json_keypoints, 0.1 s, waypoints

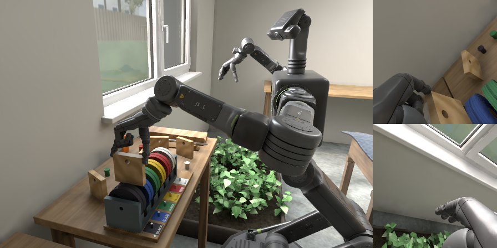R 330 -469 305, 0 0 -100, 91 -42 0, 96, tips 15 -12 123, 21 106 124, 4 106 125, -13 107 122, -28 104 102. L 475 481 220, 7 25 -97, -100 1 -7, 59, tips 16 2 125, 15 -98 126, 7 -45 63, -10 -43 56, -21 -38 54. Base. Camera 147 1033 534, 27 -91 -33, -96 -29 1
{"right": {"points": [330.0, -469.1, 425.2, 276.9, -444.8, 305.4, 382.2, -493.4, 305.0], "thumb": [14.9, -12.0, 123.1], "index": [21.1, 105.6, 124.2], "middle": [4.0, 106.3, 125.3], "ring": [-12.5, 106.7, 121.6], "little": [-28.1, 104.4, 102.2]}, "left": {"points": [467.2, 451.0, 336.0, 435.8, 481.3, 217.4, 514.7, 480.1, 222.6], "thumb": [15.9, 2.5, 124.6], "index": [14.9, -97.9, 125.8], "middle": [6.6, -45.1, 62.8], "ring": [-9.9, -43.3, 55.8], "little": [-20.8, -38.2, 54.1]}, "base": [0.0, 0.0, 0.000]}

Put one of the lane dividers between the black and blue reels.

{"right": {"points": [330.9, -468.9, 425.3, 277.6, -444.4, 305.6, 383.0, -493.0, 305.0]}, "left": {"points": [467.4, 451.8, 280.2, 443.4, 480.9, 161.8, 507.7, 479.9, 166.1], "thumb": [17.2, -26.9, 124.5], "index": [15.9, -73.2, 128.0], "middle": [6.6, -44.4, 63.5], "ring": [-10.0, -43.4, 55.3], "little": [-20.3, -38.2, 54.4]}, "base": [-0.1, -0.1, 0.000]}
